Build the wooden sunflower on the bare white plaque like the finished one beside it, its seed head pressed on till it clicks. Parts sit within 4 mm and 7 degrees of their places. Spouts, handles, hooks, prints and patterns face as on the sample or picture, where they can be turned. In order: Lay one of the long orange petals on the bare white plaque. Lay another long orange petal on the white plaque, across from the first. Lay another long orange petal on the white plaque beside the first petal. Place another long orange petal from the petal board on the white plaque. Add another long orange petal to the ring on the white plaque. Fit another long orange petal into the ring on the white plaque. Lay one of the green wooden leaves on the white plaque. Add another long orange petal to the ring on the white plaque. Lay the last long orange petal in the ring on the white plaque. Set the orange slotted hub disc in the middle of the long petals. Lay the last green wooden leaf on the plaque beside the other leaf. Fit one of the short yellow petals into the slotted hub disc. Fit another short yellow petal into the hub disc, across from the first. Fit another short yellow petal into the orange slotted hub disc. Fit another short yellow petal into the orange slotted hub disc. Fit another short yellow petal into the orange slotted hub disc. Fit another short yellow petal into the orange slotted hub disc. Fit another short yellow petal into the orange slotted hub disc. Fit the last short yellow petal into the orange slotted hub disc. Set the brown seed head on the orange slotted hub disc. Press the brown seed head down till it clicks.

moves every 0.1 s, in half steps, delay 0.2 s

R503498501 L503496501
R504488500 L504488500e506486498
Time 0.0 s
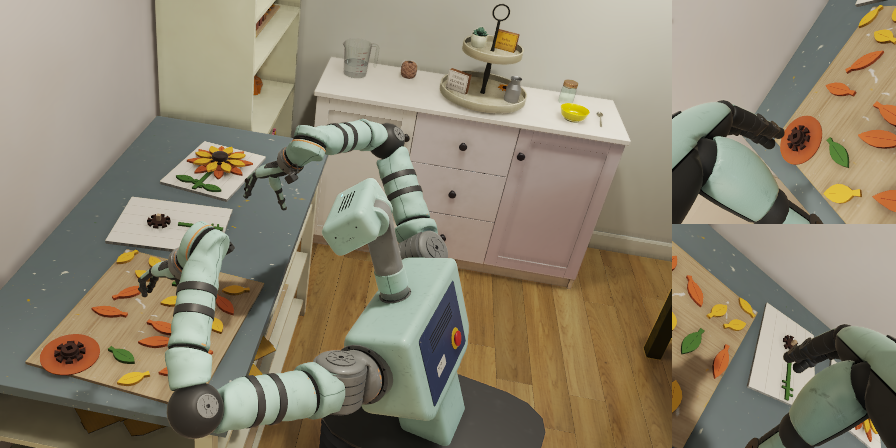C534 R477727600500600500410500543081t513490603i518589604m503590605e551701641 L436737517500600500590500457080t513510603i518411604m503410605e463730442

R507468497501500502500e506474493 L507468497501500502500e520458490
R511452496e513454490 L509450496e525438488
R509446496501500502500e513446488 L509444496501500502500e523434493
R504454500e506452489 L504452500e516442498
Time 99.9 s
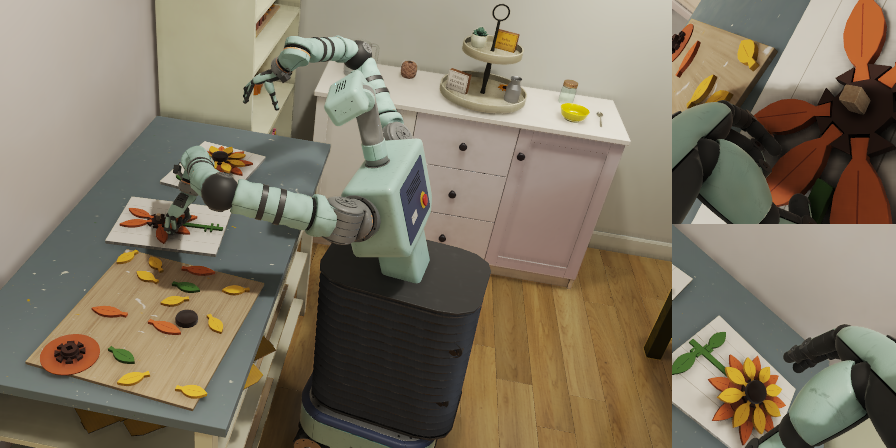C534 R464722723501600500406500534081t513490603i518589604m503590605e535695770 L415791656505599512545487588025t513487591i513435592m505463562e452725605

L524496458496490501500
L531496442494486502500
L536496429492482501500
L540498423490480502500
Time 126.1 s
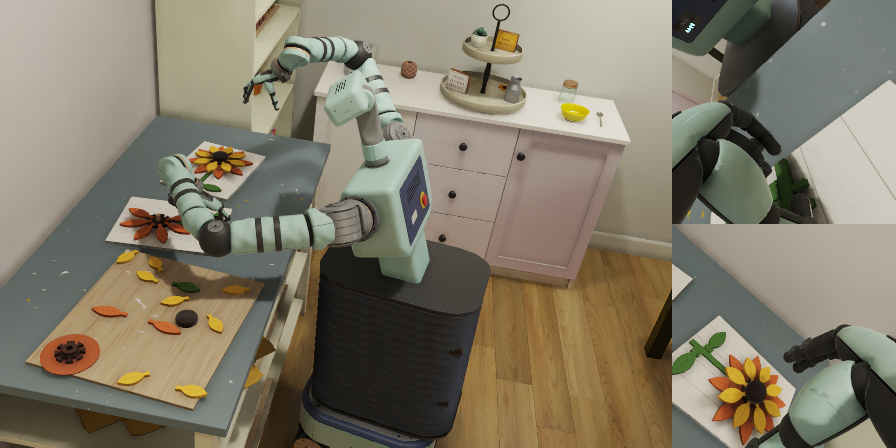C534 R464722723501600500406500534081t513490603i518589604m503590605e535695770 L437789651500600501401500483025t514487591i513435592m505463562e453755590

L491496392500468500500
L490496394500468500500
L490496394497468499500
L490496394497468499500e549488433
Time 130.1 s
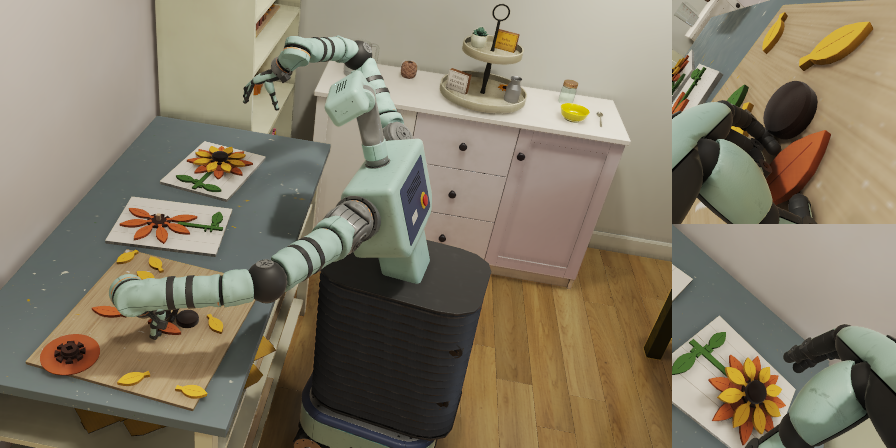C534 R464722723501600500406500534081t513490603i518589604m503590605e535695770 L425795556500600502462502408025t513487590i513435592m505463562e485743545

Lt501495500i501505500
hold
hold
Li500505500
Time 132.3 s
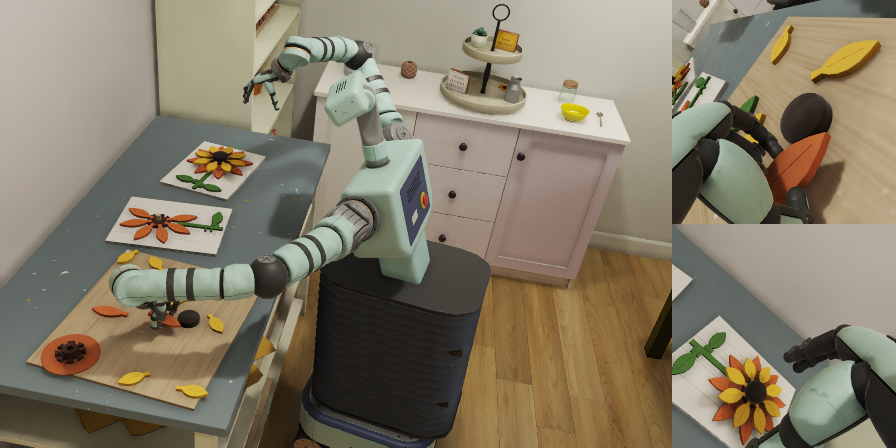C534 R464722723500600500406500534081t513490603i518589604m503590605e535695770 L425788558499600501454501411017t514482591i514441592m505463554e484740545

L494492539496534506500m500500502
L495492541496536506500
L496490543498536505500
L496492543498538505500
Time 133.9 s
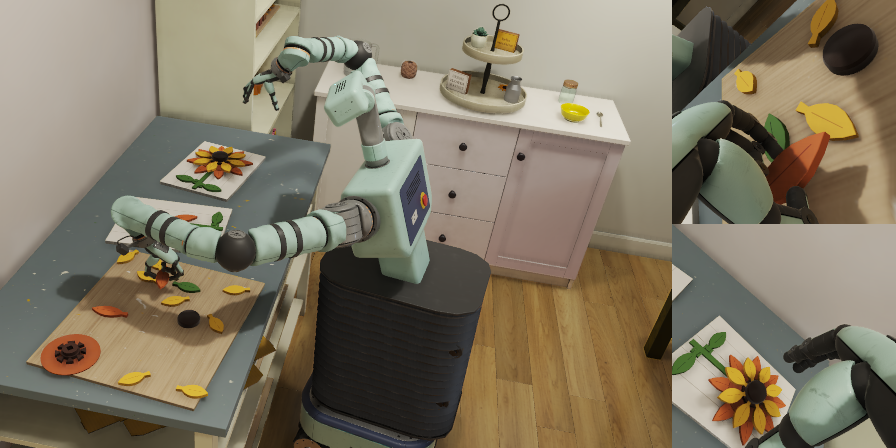C534 R464722723501600500406500534081t513490603i518589604m503590605e535695770 L416785593485599498401485503017t514482590i514441592m505463557e465737564

L493496542494536502500
L493496542496536501500
L493496542497536503500e481482538
L492494540495536504500e483476539
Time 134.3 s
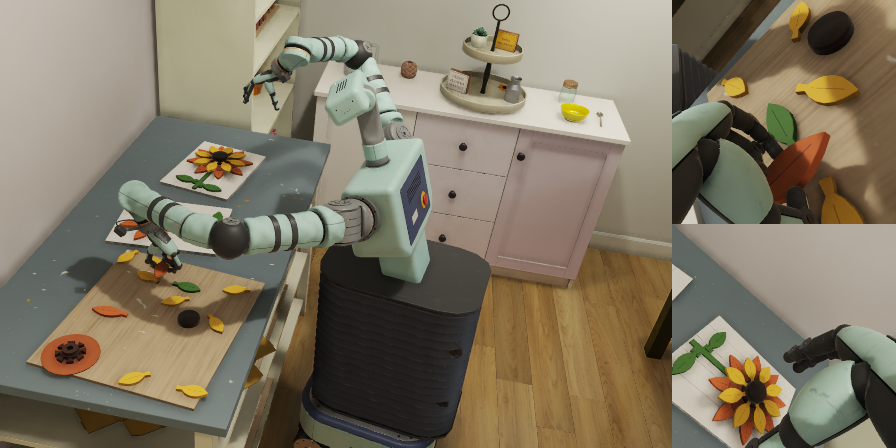C534 R464722723501600500406500534081t513490603i518589604m503590605e535695770 L414785603483599499406484531017t514482590i514441592m505463557e460734572

L494494539494536502500
L493494542494536502500
L493494542494536502500
L492496540494536502500
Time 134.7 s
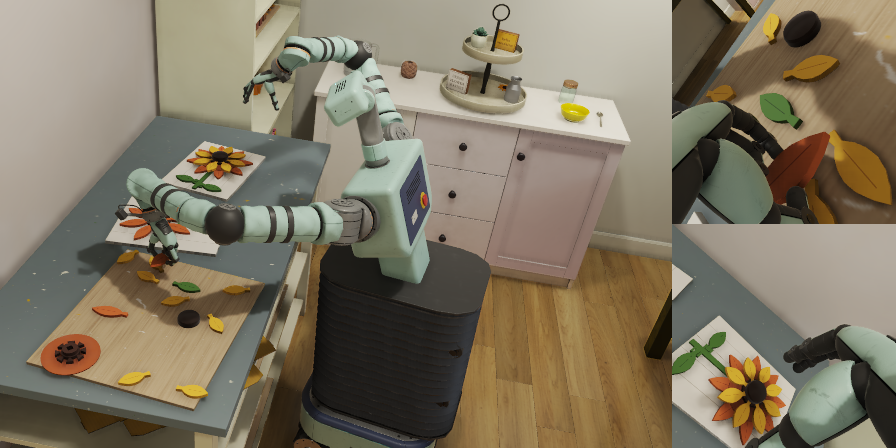C534 R464722723501600500406500534081t513490603i518589604m503590605e535695770 L412785612481598500419484557017t514482590i514441592m505463557e457730579

L492496540494538502500
L493494542496538500500e489486543
L492494540496536500500e489488543
L492494540494536502500e490492541
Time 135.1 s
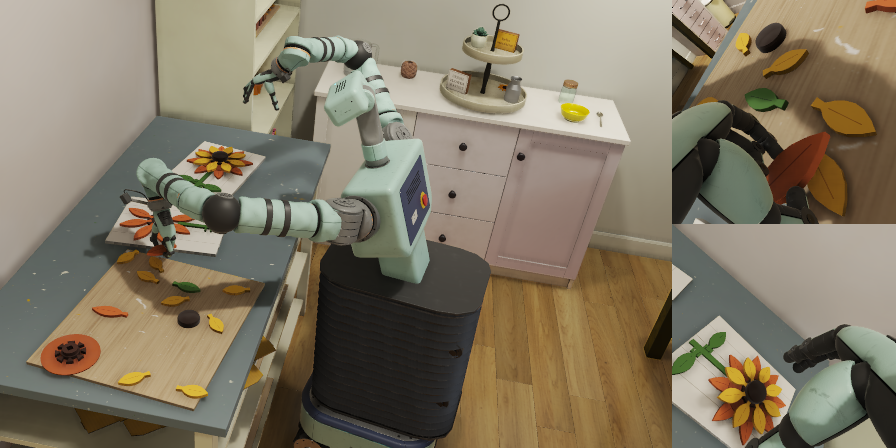C534 R464722723501600500406500534081t513490603i518589604m503590605e535695770 L409784621481598502439487578017t514482590i514441592m505463557e455727587

L492496540494536502500
L492494540494536500500
L492494540496536500500
L492494540496536500500
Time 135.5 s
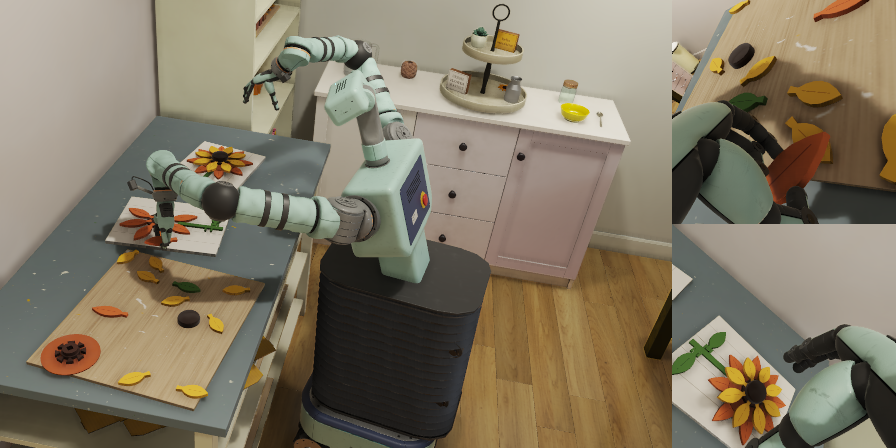C534 R464722723501600500406500534081t513490603i518589604m503590605e535695770 L407784628481598502460490591017t514482590i514441592m505463557e453725595

L492494540494536500500
L492492540494536500500
L492492540496536500500
L492492538495536498500
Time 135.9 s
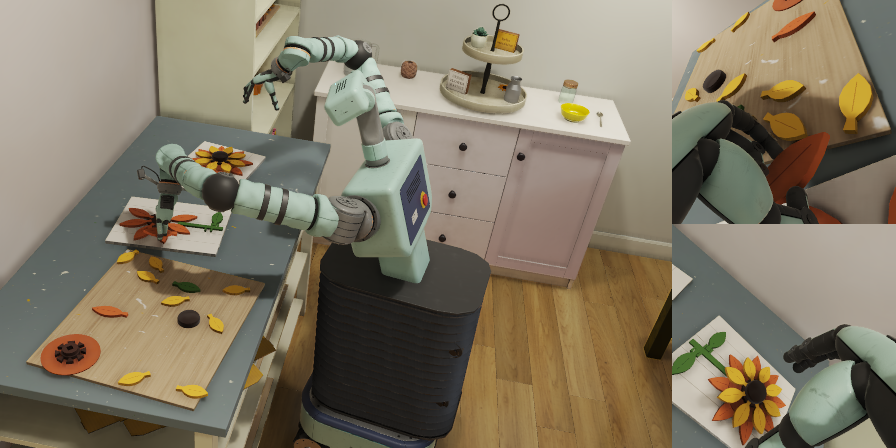C534 R464722723501600500406500534081t513490603i518589604m503590605e535695770 L405783639483598503490495599017t514482590i514441592m505463557e453723602

L492492538495536498500
L492492540496538500500
L492492540496538500500
L492496540495536498500
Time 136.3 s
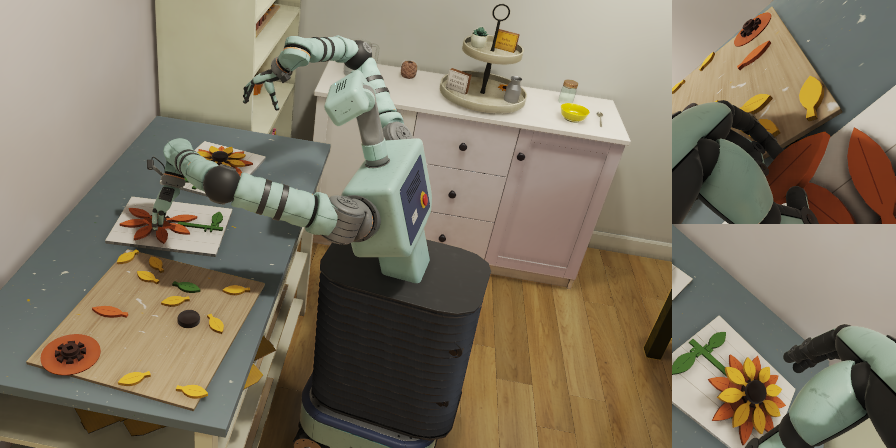C534 R464722723501600500406500534081t513490603i518589604m503590605e535695770 L403782646485599503515499599017t514482590i514441592m505463557e453722608

L492498538495536498500
L492500540497536497500
L492500540497536497500
L492500538497538497500
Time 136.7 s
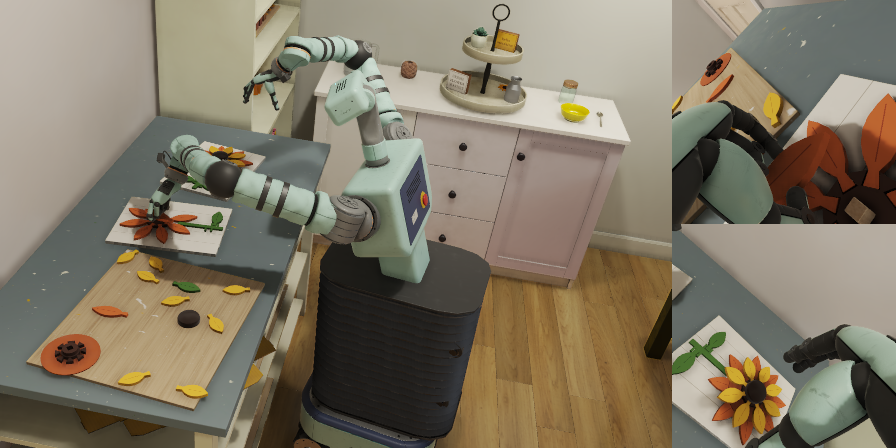C534 R464722723501600500406500534081t513490603i518589604m503590605e535695770 L401783655489599503542502591017t514482590i514441592m505463557e453722613

L492500538497538497500
L492500540495536498500e497520519
L492500540497536497500e496522517
L490502539497538497500e498516516
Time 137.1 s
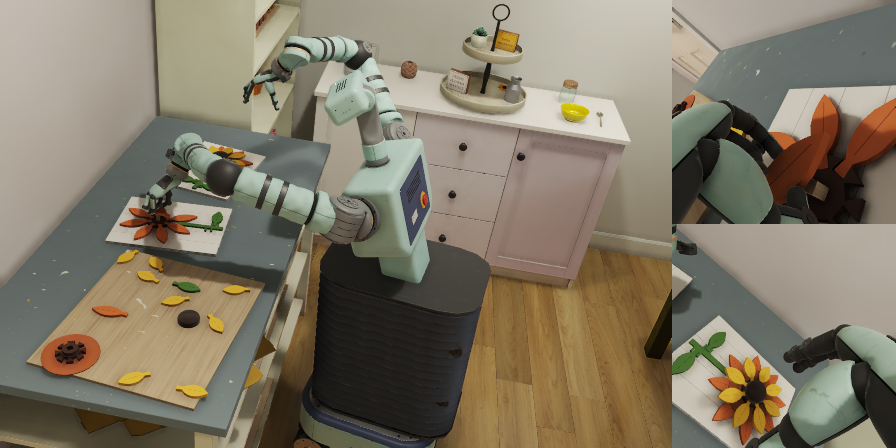C534 R464722723501600500406500534081t513490603i518589604m503590605e535695770 L398783664492600502566504575017t514482590i514441592m505463557e452724617

L490500539497538497500
L492500538499536496500
L492500538499536496500t499499500
L495504535497532497500t499498500i501504499
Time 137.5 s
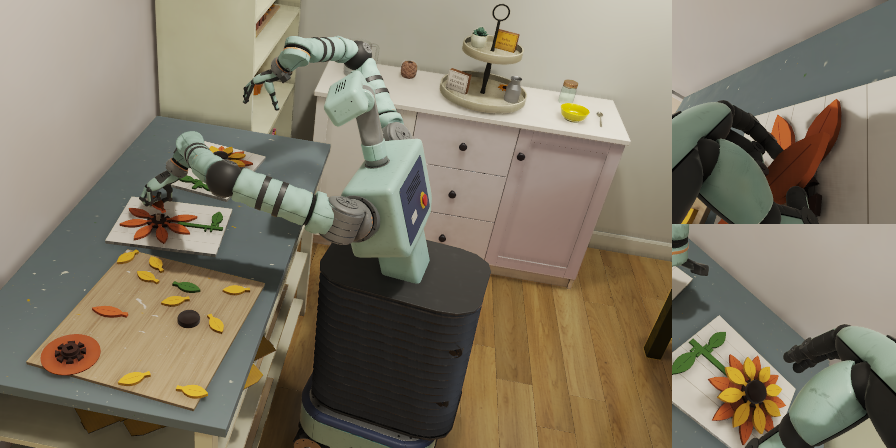C534 R464722723501600500406500534081t513490603i518589604m503590605e535695770 L396784673496600501584503554017t514482590i514441592m505463557e452726620

L496508527499526498500m500500499
L496518521499520498500t500498499
L496530512499514498500t500499499i500503499
L500528504500508500500m500500501
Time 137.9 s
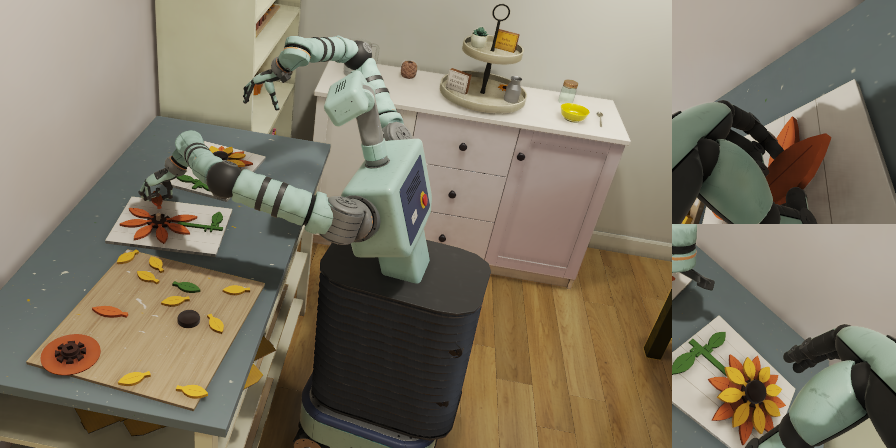C534 R464722723501600500406500534081t513490603i518589604m503590605e535695770 L394787680498600500594502535017t513482591i514441592m505463556e452729623

hold
hold
L504496499
hold
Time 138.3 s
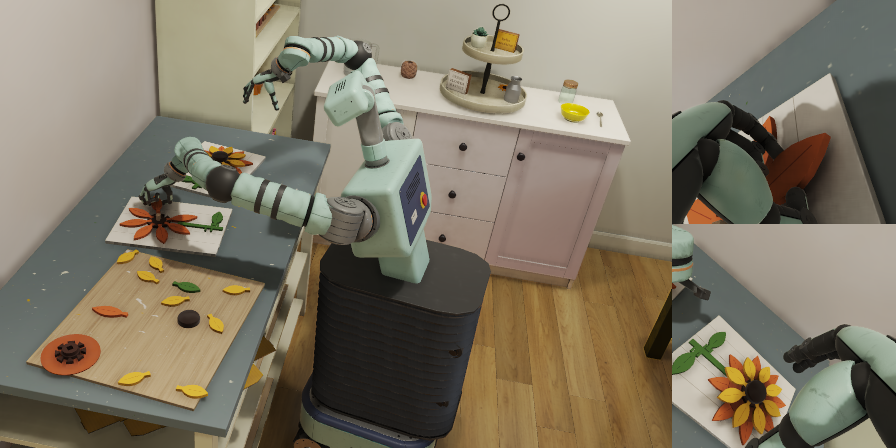C534 R464722723501600500406500534081t513490603i518589604m503590605e535695770 L394791681498600499595502531017t513482591i514441592m505463557e452731623

L501498497
L500498496
hold
hold
hold
